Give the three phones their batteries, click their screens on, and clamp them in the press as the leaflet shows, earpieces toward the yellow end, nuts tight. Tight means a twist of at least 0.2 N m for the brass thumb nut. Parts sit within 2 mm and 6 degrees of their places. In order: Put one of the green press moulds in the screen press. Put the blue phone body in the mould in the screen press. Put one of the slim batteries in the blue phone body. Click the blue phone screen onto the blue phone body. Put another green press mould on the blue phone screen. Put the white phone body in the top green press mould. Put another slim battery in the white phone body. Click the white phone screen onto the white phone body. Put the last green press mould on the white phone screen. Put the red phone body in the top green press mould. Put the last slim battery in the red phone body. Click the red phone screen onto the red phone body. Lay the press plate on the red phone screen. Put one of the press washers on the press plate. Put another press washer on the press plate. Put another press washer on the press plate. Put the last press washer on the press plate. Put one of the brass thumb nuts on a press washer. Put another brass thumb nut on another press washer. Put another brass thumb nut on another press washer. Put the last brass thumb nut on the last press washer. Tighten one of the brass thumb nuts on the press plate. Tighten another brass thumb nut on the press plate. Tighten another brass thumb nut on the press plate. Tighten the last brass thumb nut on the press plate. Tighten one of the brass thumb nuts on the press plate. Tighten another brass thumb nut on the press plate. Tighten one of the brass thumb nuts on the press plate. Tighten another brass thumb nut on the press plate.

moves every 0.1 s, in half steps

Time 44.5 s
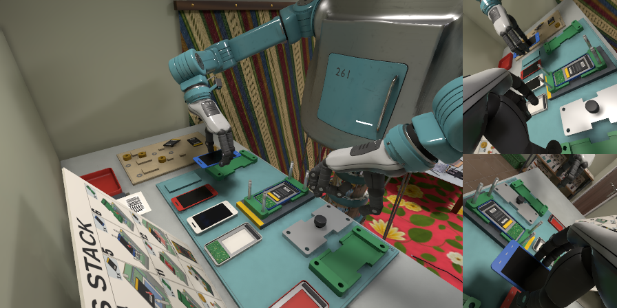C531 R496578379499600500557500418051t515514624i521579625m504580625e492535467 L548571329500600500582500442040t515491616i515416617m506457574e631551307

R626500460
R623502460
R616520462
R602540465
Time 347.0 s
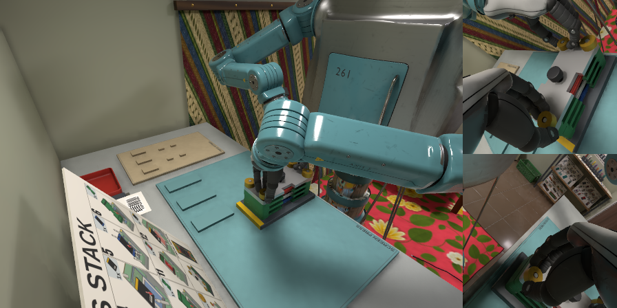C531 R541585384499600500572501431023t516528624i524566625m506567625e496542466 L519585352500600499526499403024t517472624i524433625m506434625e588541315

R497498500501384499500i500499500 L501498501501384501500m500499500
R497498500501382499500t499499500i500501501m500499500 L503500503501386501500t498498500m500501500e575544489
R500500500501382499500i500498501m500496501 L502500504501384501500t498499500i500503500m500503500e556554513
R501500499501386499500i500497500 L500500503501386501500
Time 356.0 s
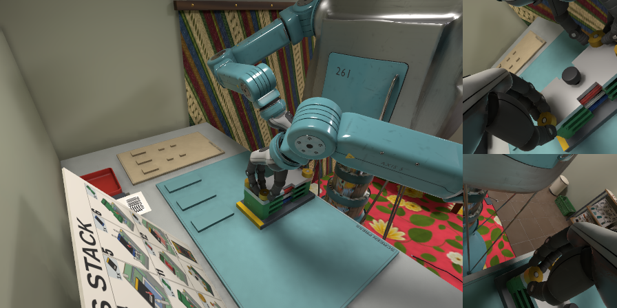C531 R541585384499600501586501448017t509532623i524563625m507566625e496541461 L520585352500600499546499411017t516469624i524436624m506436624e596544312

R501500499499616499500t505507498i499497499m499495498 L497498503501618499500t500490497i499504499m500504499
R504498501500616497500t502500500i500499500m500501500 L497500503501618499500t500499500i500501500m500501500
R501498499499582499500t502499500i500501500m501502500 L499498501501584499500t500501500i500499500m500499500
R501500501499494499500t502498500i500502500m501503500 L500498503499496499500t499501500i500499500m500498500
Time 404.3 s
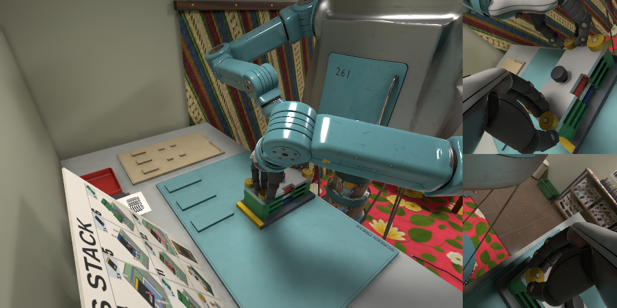C531 R541585385500600501577500436016t510531624i524560624m506565625e493537463 L519585353499600500523501403031t515476624i524430626m507430625e590541314

R498500496499528499500t510529489m499484494e501500514 Lm499499500
Rt509529488
R497498494499504501500i498492497
Rt509528489
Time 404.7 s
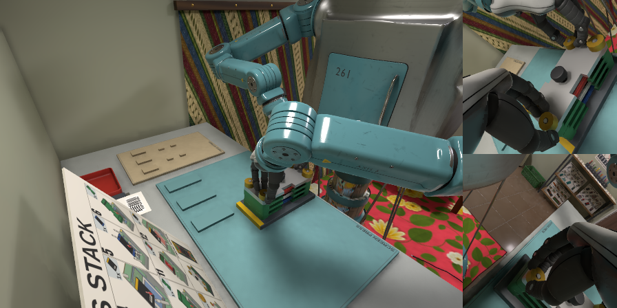C531 R542585385500600500568500427015t512531624i524558624m506565625e493537465 L519585353500600500523501403031t515476624i524430626m506430625e590541314

Rt509527489m499484493
R499500499500500500500t509526490i498493497m499485493
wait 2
Lm500501500
R500500500500500500500
hold
Lm500501500
Rt510526490i498493498
Rt509524491i498494498m500485494
Rt505512497i499497499m500493498 Lm500502500
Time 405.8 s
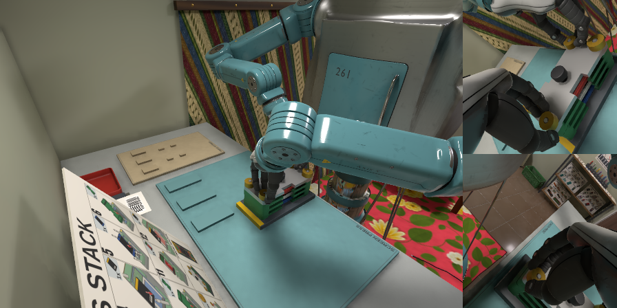C531 R542585385500600500569500428016t513531624i524558624m506566625e493537466 L519585352499600501523501403031t515476624i524430626m506430625e590541314

Rt499500500i500500499m500499500
Rt500499500i500501500m500501500
Rt500499500i500501500m500502500
Rt501499500i500502500m500502500
Rt501497500i500503500m499503500
Rt502494500i500508501m500505500 Lm500499500
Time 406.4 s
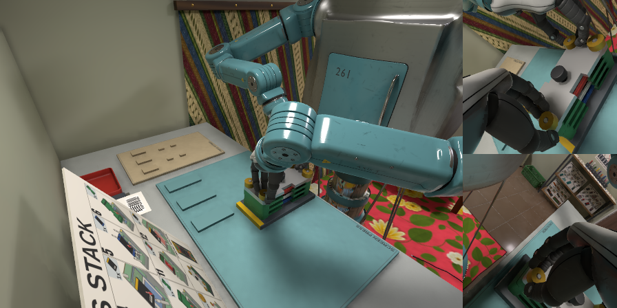C531 R542585385500600500569500427022t513528624i524562624m505569625e493537466 L519585352500600500523501403030t515476624i524430626m506432625e590541314

Rt502496500i500509501m500506500
Ri500506501m501506500
Rm501506500
Rt501500500
Rm501506501
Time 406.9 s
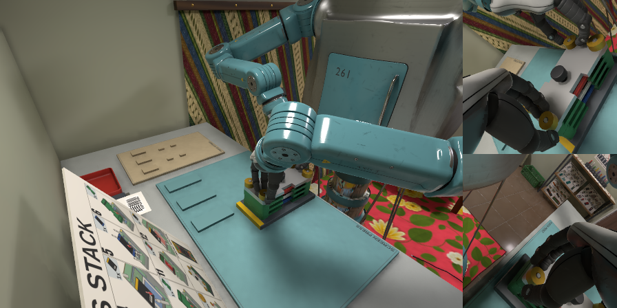C531 R542585385500600500568500427031t515524624i524569625m506572624e493537466 L519585352500600500523501403030t515476624i524430626m506431625e590541314

Lm501499500
Lm501498500
Rt500498500i500502500m501507501 Lt500501500
R501488499t500492500i500508500m501513501 L501488501499502499500t500506500i500494500m500491500
R500468494501500501500t500490500i500510500m501516501 L503468500499504499500t500510500i500490500m500486500
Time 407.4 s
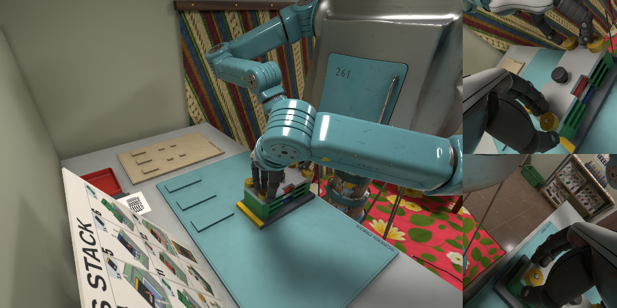C531 R542583385500600500568500427042t515520624i524574625m507581625e493537466 L519583353500600500522500403037t515479624i524427626m507426625e590541314

R498438493501502501500m500512500 L503442500500502500500m499491500
R500410497500504500500m499499500 L501418499500498500500m499497500
R485400508500510500500m499492500 L511406494500486500500
R463408520500520500500 L524404479500470500500m500501500
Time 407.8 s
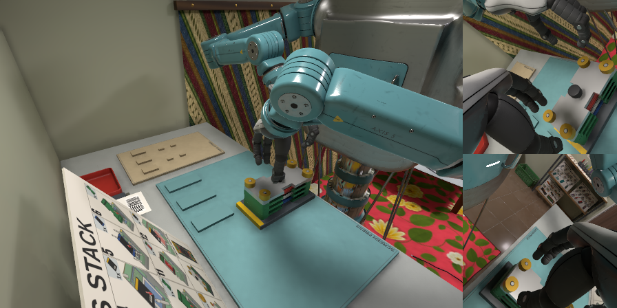C531 R539565385500600500564500423051t515514624i524580625m507583626e490529464 L521566351500600500529500404050t515485624i524420626m506420625e590535310

R435436533500528500500m500495500 L548430460501458499500m500501500
R413470545500530500500 L571466443501454499500
R398494553501528499500 L584492431501454499500
R395500553501528499500 L587500428500454500500e629490453
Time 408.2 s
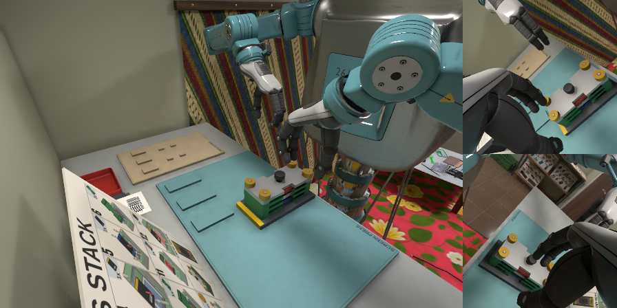C531 R520559394500600500546500411050t515514624i524580625m507579626e490522481 L536559339500600500559500419050t515486624i524420626m506420625e609533300

R396500552501528501500 L586502429500456500500
R400500550501528501500 L580500432501458499500
R416502542500524500500e520476553 L568500443501466499500
R435502533500518500500 L550502459500474497500
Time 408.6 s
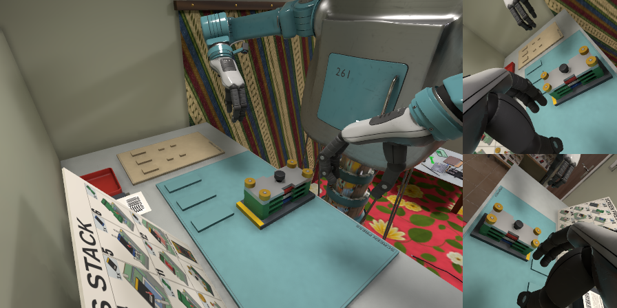C531 R501559404500600500529499404050t515514624i524580625m507579626e494518496 L552559326500600500579500439050t515486624i524420626m506421625e635529294

R461500519501510501500 L530502476500484497500
R485500508501504501500 L512500490
R496500502 L501500496500500500500
hold
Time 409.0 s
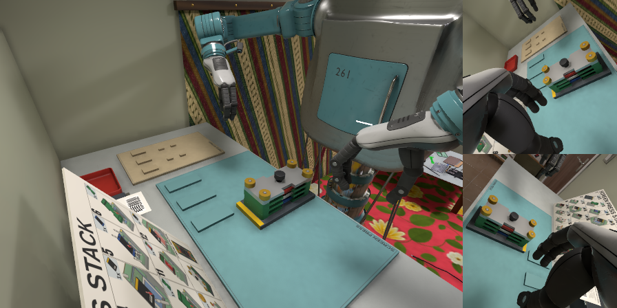C531 R497559406500600500526500403050t515514624i524580625m507579626e495516499 L555559324500600500582500443050t515486624i524420626m506421625e641526294

hold
hold
R501500499
hold
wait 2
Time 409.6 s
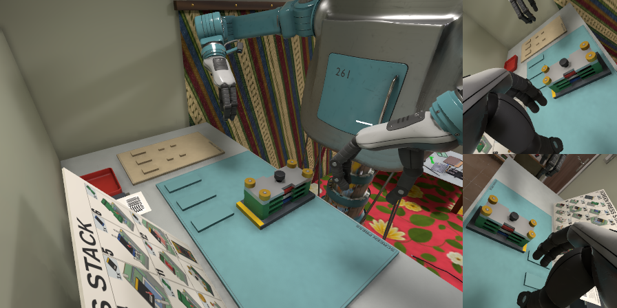C531 R497559405500600500526500403050t515514624i524580625m507579626e495516499 L555559324500600500582500443050t515486624i524420626m506421625e641526294

hold
hold
hold
hold
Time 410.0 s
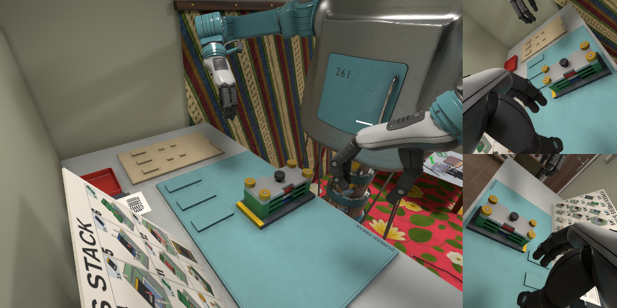C531 R497559405500600500526500403050t515514624i524580625m507579626e495516499 L555559324500600500582500442050t515486624i524420626m506421625e641526294

hold
